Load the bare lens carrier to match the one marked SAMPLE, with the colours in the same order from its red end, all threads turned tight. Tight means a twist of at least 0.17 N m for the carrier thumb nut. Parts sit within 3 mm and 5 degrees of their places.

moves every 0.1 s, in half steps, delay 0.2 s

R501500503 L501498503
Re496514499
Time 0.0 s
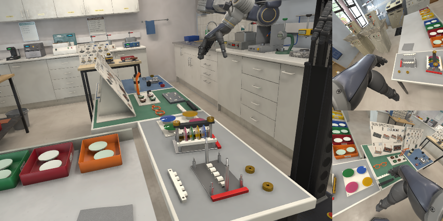C521 R548534503487596475418504557096t515488623i521606624m504606625r487607622l472604602e556477574 L596514395475596511570510571096t515512623i521394624m504394625r487393622l472396602e683520390

Re492532499
R501498503e490542498
Re493534497
hold
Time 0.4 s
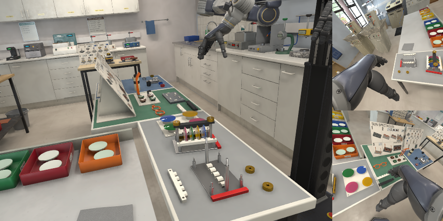C521 R548534503488596475418504557096t515488623i521606624m504606625r487607622l472604602e556481574 L596514395475596511570510571096t515512623i521394624m504394625r487393622l472396602e682520390

hold
hold
B501502500
B504508498
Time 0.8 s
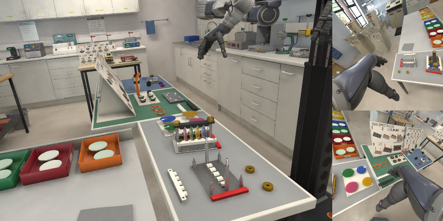C521 R548534503487596475418504557096t515488623i521606624m504606625r487607622l472604602e555485574 L596513395475596511570510571096t515512623i521394624m504394625r487393622l472396602e682520390

B508515496
B513522495
B516529494
B520536492
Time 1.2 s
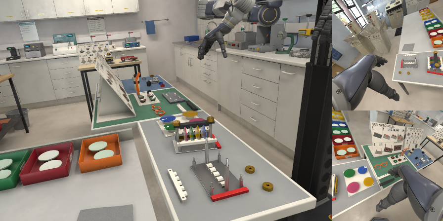C521 R547534498487596474418504558096t515488623i521606624m504606625r487607622l472604602e555485568 L595513390475596511570510570096t515512623i521394624m504394625r487393622l472396602e680520383

B523542491
B526547490
B528551489
B530554488
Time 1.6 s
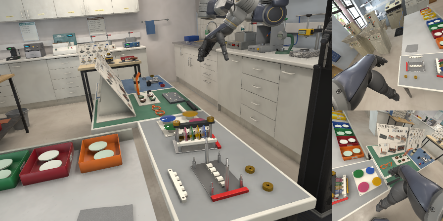C521 R545534480487596475420504560096t515488623i521606624m504606625r487607622l472604602e554485550 L589513371476596512572510568096t515512623i521394624m504394625r487393622l472396602e675520362

B532557488
B533559487
B533560487
B533559487
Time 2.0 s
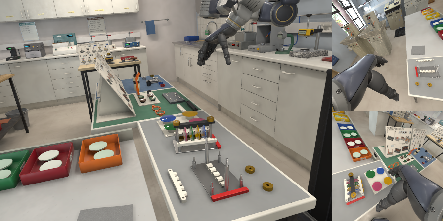C521 R541534455486596476422504563096t515488623i521606624m504606625r487607622l472604602e552485525 L580513345476596513575510566096t515512623i521394624m504394625r487393622l472396602e666520333

B532558487
B531556487
B530554488
L502498505 B528550489
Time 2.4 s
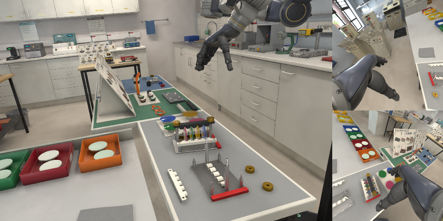C521 R535534430485596476425504566096t515488623i521606624m504606625r487607622l472604602e550485500 L571514318477596514577510563096t515512623i521394624m504394625r487393622l472396602e655520303

B525545490
B522540491
B519534493
B515527494
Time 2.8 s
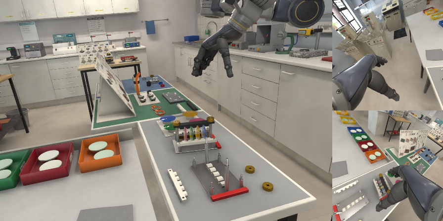C521 R530534411484596477427504568096t515488623i521606624m504606625r487607622l472604602e547485481 L562514298477596515579509560096t515512623i521394624m504394625r487393622l472396602e646520280

B511520496
B507513497
B503506499
hold
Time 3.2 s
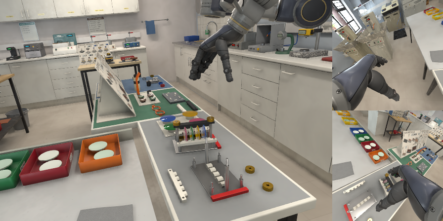C521 R528534402484596477428504569096t515488623i521606624m504606625r487607622l472604602e546485472 L558514288477596515580509559096t515512623i521394624m504394625r487393622l472396602e642520270

hold
hold
hold
hold
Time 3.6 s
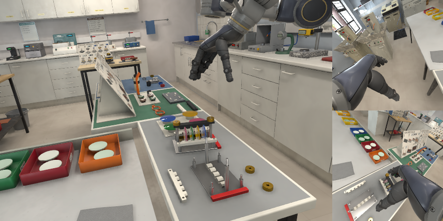C521 R528534403483596477428504569096t515488623i521606624m504606625r487607622l472604602e545485471 L558513289477596515580510559096t515512623i521394624m504394625r487393622l472396602e642520270

hold
hold
hold
hold
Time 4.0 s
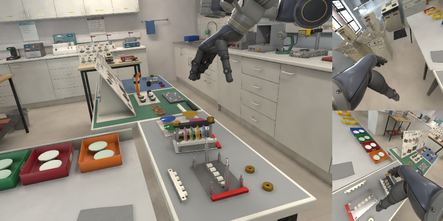C521 R528534402484596477428504569096t515488623i521606624m504606625r487607622l472604602e545485471 L558514288477596515580509559096t515512623i521394624m504394625r487393622l472396602e642520269

hold
Ri501500500m501500500r500484501l500495502
Ri502500500r500456492l502471507
Ri502500500m502500500r502438465l506442491
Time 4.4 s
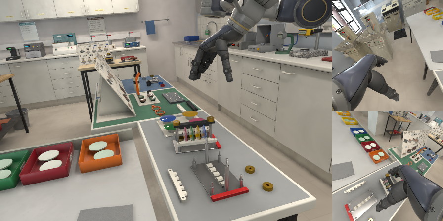C521 R528534402484596477428504569096t515488623i521606624m504606625r487606622l472604602e545485471 L558514289477596515580510559096t515512623i521394624m504394625r487393622l472396602e642520269

Rr503453448l507442463
Rr502479458l505467455
Rl501493467
Rl500500489
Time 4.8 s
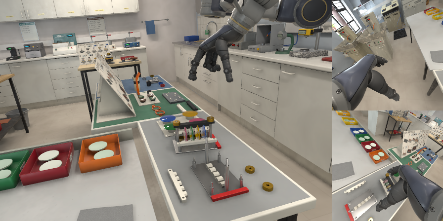C521 R528534402484596477428504569096t515488623i523606624m506606625r490540574l479538573e545485471 L558514288477596515580510559096t515512623i521394624m504394625r487393622l472396602e642520269

Rr500500498l500500496
Rr500500498
Rr500500498l501500498 Li501500500m501500500r500516501l500505502
Rr500500498l501501499 Li502500500r500543492l502529507
Li502500500m502500500r502562465l506558491
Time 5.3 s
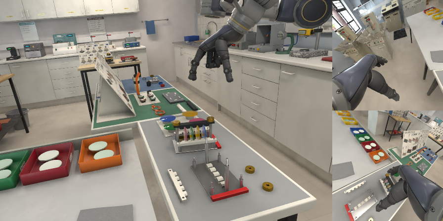C521 R528534402484596477428504569096t515488623i523606624m506606625r490540568l478538561e545485471 L558514288477596515580510559096t515512623i521394624m504394625r487394622l472396602e642520269

Lr503548448l507558463
Ll505533455
hold
Lr500500495l500500490
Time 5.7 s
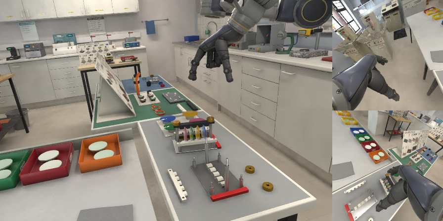C521 R528534402484596477428504569096t515488623i523606624m506606625r490540567l479539560e545485471 L558514288477596515580510559096t515512623i523395624m506394625r489457589l478454594e642520269

R501500503t500502501i501496501m500498500 L501500503t500498501i501504501m500502500r500499495l500499494
R499510525502494501500t500510501i501486501m500489500e516484525 L496516516504502501500t500489501i501514501m500511500r500499496
R495522554504488500500t500511501i500486501m500488500e535476565 L489536534509506504500t500489501i500514501m500512500
R492532578504482500500t500514501i500489500m500488500e552504590 L485552550515510506500t500487501i500511500m500512500
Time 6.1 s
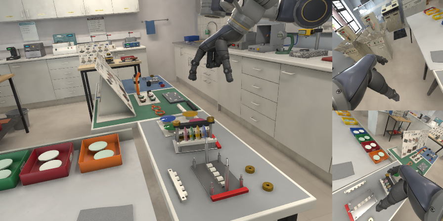C521 R528535403484596477428504569096t515489623i524603625m506605625r490540567l479539560e547483474 L558514289477596516580510559096t515511623i524397625m506395625r490460567l478461561e642522270

R491538593504478500500t500512500i500489500m500488500e567530605 L484562560518512504500t500488500i500511500m500512500
R490540599506476500500t500512500i500489500m500488500e585530605 L480566565518512504500t500488500i500511500m500512500
R490542599507476498500t500512500i500489500m500488500e599522599 L478570564519512507500t500489500i500511500m500512500
R491542597507476498500t500511500i500490500m500488500e609516586 L479572561519512507500t500489500i500512500m500512500
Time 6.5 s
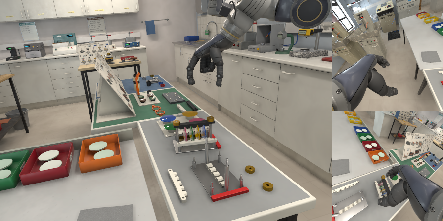C521 R526541417487597479420502560071t515504625i524588626m506591625r490540567l479539560e557485490 L554525298476593527584506554070t515497625i524412626m506410625r490460566l478461559e642532274

R490540595506478500500t500509500i500495500m500495500e612512572 L481570561519514505500t500490500i500512500m500512500
R490542595506478500500t500502500i500496500m500495500e612510559 L481570561519514505500t500491500i500513500m500512500
R489542596506476500500t500503500m500497500e608504543 L479572561519512507500t500490500i500506500m500511500
R489540596508476501500i500497499r500501499l500500499e591486526 L479570561519512507500t500490500i500505500m500505500
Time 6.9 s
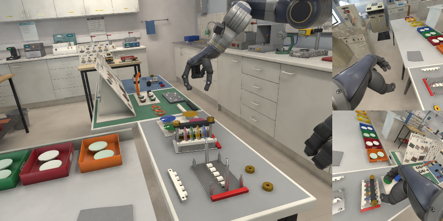C521 R523551439492598482410500544043t515517625i524575626m506576625r490540567l479539560e580489509 L549541313476587543589502546041t515483625i524428626m506425625r490460566l478461559e643548285

R489540596508476501500t500501500i500499500e577480516 L479570561519512505500t500499499i500503499
R489540596506476500500t500501500r500500499e563484509 L477572560519512505500t501491497i499507498m500506498r500500499l501500499
R490542595506476500500i500501500e540482500 L477572560519512507500t500499500i500501500m500501500r499500500l501500500
R491542593506476500500l500500501e520474497 L481568557519510507500t500490498i499504499m500504498r500500499l500500499
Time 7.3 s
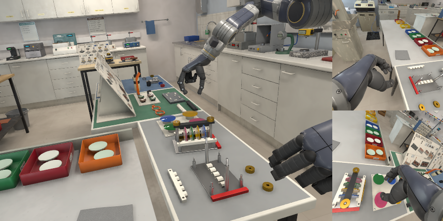C521 R520561461495599486404499526038t515520625i524572625m506574625r490540566l479539559e601487516 L544556328477578558593500537022t515473624i524436626m506434625r490460566l478461559e646560300

R490540595506476500500e508476497 L483560551517510506500t501484495i499507498m500506497r500500497l500500497
R490536588506478500500e497486497 L486548542513508505500t500502501i500498501m500499501r500500501l500500501
R492532578508480501500 L491536529510506502500t500503501i501497501m500499501r500500501l500500501
R491530576508482501500 L495524519506504502500t499510503i501494501m500496502r500500502
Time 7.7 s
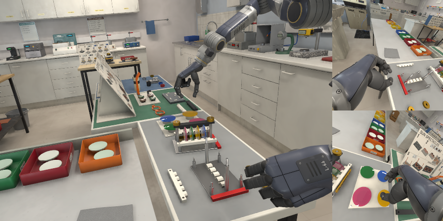C521 R517572485498600490400499506038t515520625i524573625m506573625r490540566l479539560e607481516 L538573342479567571596500528003t516460621i523443623m506441623r490460564l479460557e647568316

R491532580506480500500e523578513 L498512510l500500501
R492534583506478500500 Li500498500
R492536583508478501500 Lt500501501
R494536579506478500500
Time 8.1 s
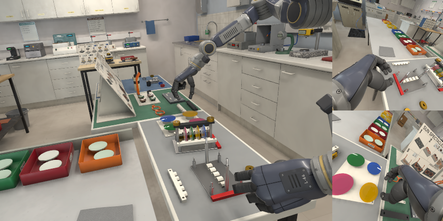C521 R515579503500600495400499491038t515520625i524573625m506573625r490540566l479539560e611497518 L537577346480565574597500526017t515469624i524437625m506437625r490460566l478461559e647569319

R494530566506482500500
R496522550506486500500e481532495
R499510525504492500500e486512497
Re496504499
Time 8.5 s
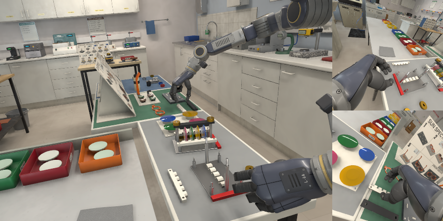C521 R513587518500600498402500478038t515520625i524573625m506573625r490540566l479539560e610510517 L537577346480565574597500526018t515470625i524437625m506437625r490460566l478461560e647569319

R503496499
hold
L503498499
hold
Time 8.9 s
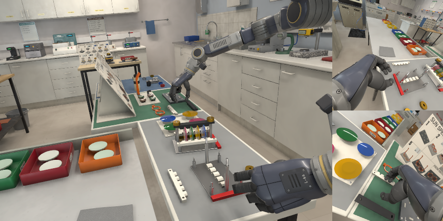C521 R513588522500600500403500475038t515520625i524573625m506573625r490540566l479539560e609512516 L537577346480565574597500526018t515470625i524437625m506437625r490460566l478461560e647569319

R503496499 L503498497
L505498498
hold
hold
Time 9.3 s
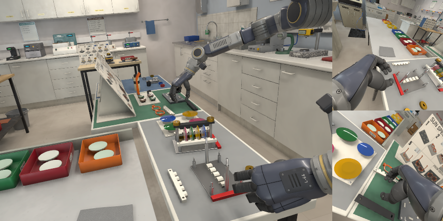C521 R513588522500600500403500475038t515520625i524573625m506573625r490540566l479539560e609511516 L537577346480565574597500526018t515470625i524437625m506437625r490460566l478461560e647569318

hold
R479498492500496500500
R458498486500492500500
R447498482500490500500
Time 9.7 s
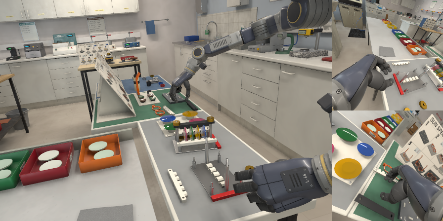C521 R511588521500600500404500474038t515520625i524573625m506573625r490540566l479539560e607512516 L537577346480565574597500526018t515470625i524437625m506437625r490460566l478461560e647569319

R444498483500490500500e441508486
R453498484500492500500e443502487
R464496488501494503500
R481496493
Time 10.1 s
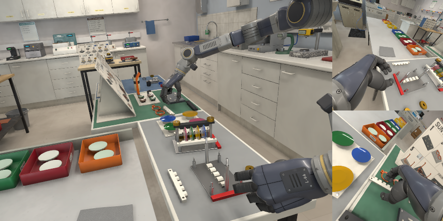C521 R499588518501600500406501467038t515520625i524573625m506573625r490540566l479539560e594514514 L537577346480565574597500526018t515470625i524437625m506437625r490460566l478461560e647569319

hold
R503498499500500500500
hold
hold
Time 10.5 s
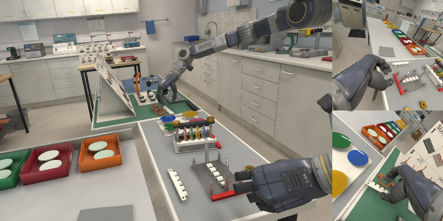C521 R496588517500600500406500465038t515520625i524573625m506573625r490540566l479539560e592514513 L537577346480565574597500526018t515470625i524437625m506437625r490460566l478461560e647569319

R501512498
R503526499
R503532499
R503532499
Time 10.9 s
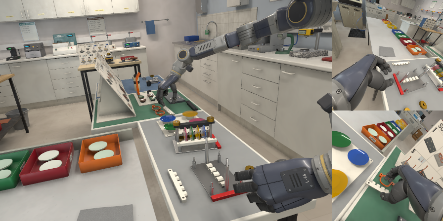C521 R496591517500600500406500465038t515520625i524573625m506573625r490540566l479539560e591516512 L537577346480565574597500526018t515470625i524437625m506437625r490460566l478461560e647569319

R503530499502500501500
R503528499
R503516499
hold
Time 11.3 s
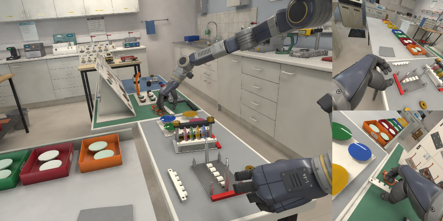C521 R496598517500600500406500465038t515520625i524572625m506573625r490540566l479539560e590521510 L537577346480565574597500526018t515470625i524437625m506437625r490460566l478461560e647569319

hold
Ri500501501
R503508499i500502501
hold
R504512500
R504514500i500503501
R504516500i501504501
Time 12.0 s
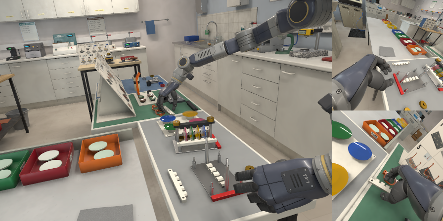C521 R496598517499600500406499465038t515520625i523572625m506573625r490540566l479539560e590522510 L537577346480565574597500526018t515470625i524437625m506437625r490460566l478461560e647569319

hold
Ri501505502
hold
Ri500506502
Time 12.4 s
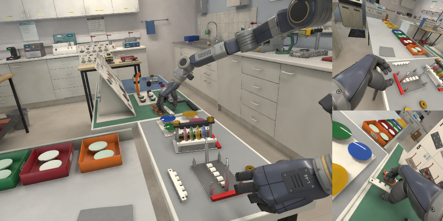C521 R496598517498600500406498466037t515520625i524571625m506573625r490540566l479539560e590522510 L537577346480565574597500526018t515470625i524437625m506437625r490460566l478461560e647569319

Rt500505500i500498501m500496500
Rt500506500i500495500m500495500
Rt500506500i500494500m500495500
Rt500505500i500494500m500495500
Rt500505500i500494500m500495500
Rt500505500i500494500m500495500 L502498501
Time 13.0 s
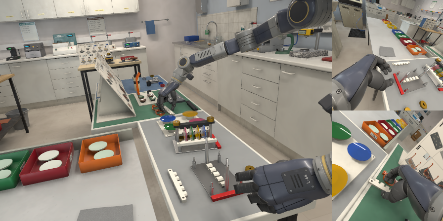C521 R495598517498600500406498466027t515526625i524568626m506568625r490540566l479539560e590522510 L537577346480565574597500526018t515470625i524437625m506437625r490460566l478461560e647569319

Rt500505500i500493500m500495500
Rt500505500i500499500m500495500
Rt499505500m500495500
Rt500503499i500496499m500498499
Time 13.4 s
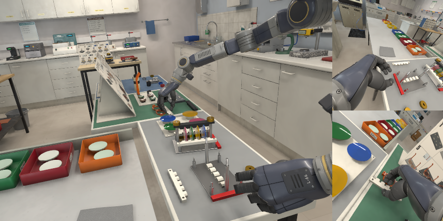C521 R495598517498600500406498466018t516531625i524564626m506563625r490540566l479539560e590522510 L537577346480565574597500526018t515470625i524437625m506437625r490460566l478461560e647569319

Rt500507497i499493498m500497498r500500498l500500498
Rr500500497
Ri499494499l501500497
Ri500496500r500501498
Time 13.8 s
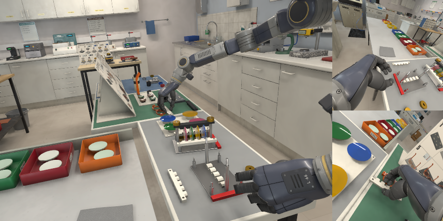C521 R495598517498600500406498466015t515532625i524563625m506561625r490540566l478539560e590522510 L537577346480565574597500526018t515470625i524437625m506437625r490460566l478461560e647569319

hold
Rt501507498r500501498l500501498
hold
R508512501e497494501
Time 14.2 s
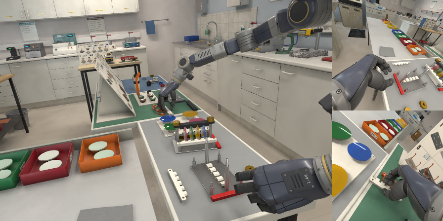C521 R495598517498600500406498466013t515533624i524561625m506561625r490541562l479540556e590522510 L537577346480565574597500526018t515470625i524437625m506437625r490460566l478461560e647569319

R509488499e503480508
R509458493e513466516
R511428472i499497499e526448523
R519418449t500503500i499498499m500499500r500500499e534434523
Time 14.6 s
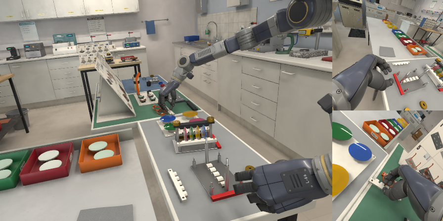C521 R496596517500600500406500465006t516538623i524559625m506559624r490541561l479540555e590520511 L537577346480565574597500526018t515470625i524437625m506437625r490460566l478461560e647569319

R524426430t499496502i500498500m500499501r500499505l500499504e532436518
R527440418500502500500t499498502i501498501m500498501e523438513
R527452412t499499502i501498501m500497501e516436508
R530460409t499503501i500496501m500496501e506432502
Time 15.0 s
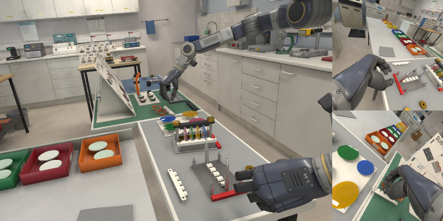C521 R500580505500600501406500466004t516538623i523556625m506558625r490540563l478540557e597507515 L537577346480565574597500526018t515470625i524437625m506437625r490460566l478461560e647569319

R528470414498500499500t500504500i500495500m500495500e501436498
R516484451t500505500m500495500
R508494486t501507498i499496498m500497498r500500499
R503498499t501512495i498494497m500495497r500500497l501500498
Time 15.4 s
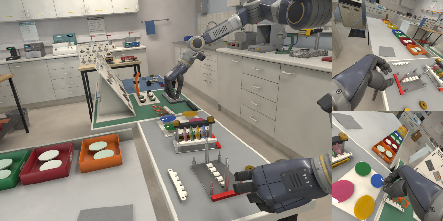C521 R506572486500600501406500466000t515541625i524552626m506552625r490540566l478539559e599490516 L537577346480565574597500526018t515470625i524437625m506437625r490460566l478461560e647569318

Rt501513495i498493498m500494497
R502500501t501506498i499496499m500497499
R498508516t501500500i500501500m500503500
R494520538t500489501i501511501m500512501r500500501l500500501
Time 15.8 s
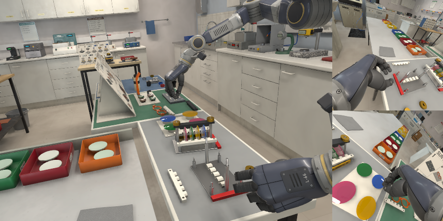C521 R506572486500600500406500466000t515543624i523550626m506551625r490540563l479539557e599491516 L537577346480565574597500526018t515470625i524437625m506437625r490460566l478461560e647569318

R490532556t500481500i502518500m501520501r500500502l500500502
R485538567t500480501i500518500m500517501e496556499
R484540571t500487500i499512499m500511500r500500502e487554495
R484540571e484554492
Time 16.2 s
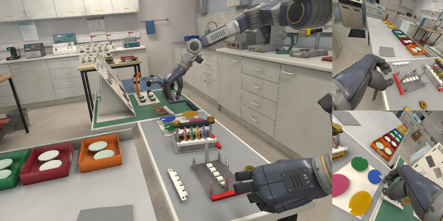C521 R503579498500600500406500466026t515527624i525566626m507568626r490540565l479539559e599501516 L537577346480565574597500526018t515470625i524437625m506437625r490460566l478461560e647569319

R485536567i500502500e478550490
R486530559e475540488
R491526548
R493520536500502500500
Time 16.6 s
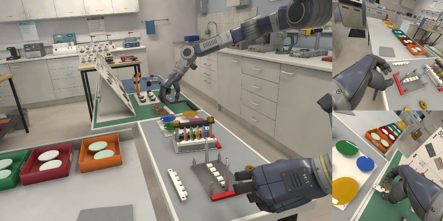C521 R499586512500600500406500466036t515521624i524572625m507573625r490540566l479539559e597510515 L537577346480565574597500526018t515470625i524437625m506437625r490460566l478461560e647569319

R497510520
hold
R503498499502500501500
hold
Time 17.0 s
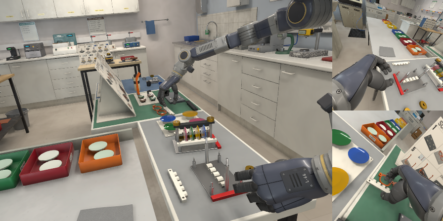C521 R497590518500600499406500467036t515521624i524572626m507573625r490540566l479539559e593516513 L537577346480565574597500526018t515470625i524437625m506437625r490460566l478461560e647569319

R504500500
R504512501
R502526501
R503528499
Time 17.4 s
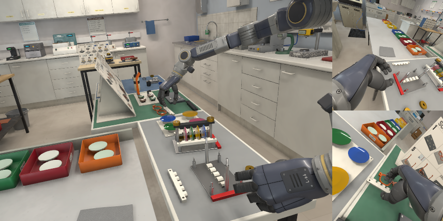C521 R498592519500600500406500467036t515521624i524572626m507573625r490540566l479539559e593516512 L537577346480565574597500526018t515470625i524437625m506437625r490460566l478461560e647569319

R503522499
R503512499
hold
R506500500502500501500
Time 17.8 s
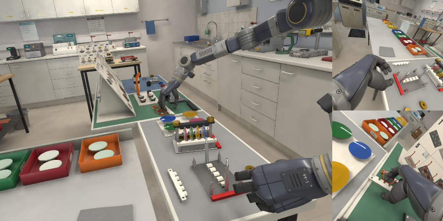C521 R498597519500600500406500467036t515521624i524572626m507573625r490540566l479539559e592520511 L537577346480565574597500526018t515470625i524437625m506437625r490460566l478461560e647569319

R512498502
R520498503
R524498505e519492507
R525498507
